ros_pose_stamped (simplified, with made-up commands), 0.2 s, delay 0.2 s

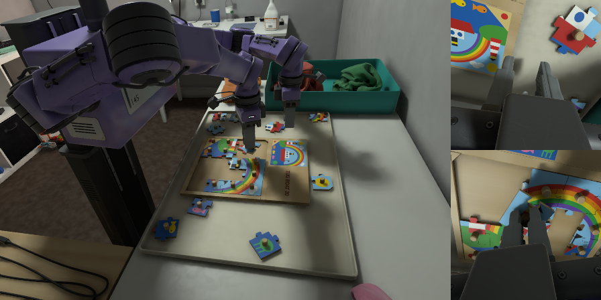R 400 28 75, 0 0 -100, 46 -89 0, 11. L 494 169 69, 0 0 -100, -20 98 0, 30. Base. Camera 575 -615 534, -29 76 -58, 95 29 -10
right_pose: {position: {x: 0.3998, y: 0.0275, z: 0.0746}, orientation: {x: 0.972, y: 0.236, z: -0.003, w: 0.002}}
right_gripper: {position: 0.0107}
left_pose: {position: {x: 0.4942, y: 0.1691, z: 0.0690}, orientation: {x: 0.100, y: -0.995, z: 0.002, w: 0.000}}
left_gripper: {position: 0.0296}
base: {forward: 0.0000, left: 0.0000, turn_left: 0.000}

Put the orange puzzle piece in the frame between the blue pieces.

right_pose: {position: {x: 0.3669, y: 0.0963, z: 0.0664}, orientation: {x: 0.912, y: 0.409, z: -0.004, w: -0.001}}
right_gripper: {position: 0.0069}
left_pose: {position: {x: 0.5663, y: 0.2700, z: 0.0579}, orientation: {x: 0.100, y: -0.995, z: 0.001, w: -0.002}}
base: {forward: -0.0001, left: 0.0000, turn_left: 0.000}
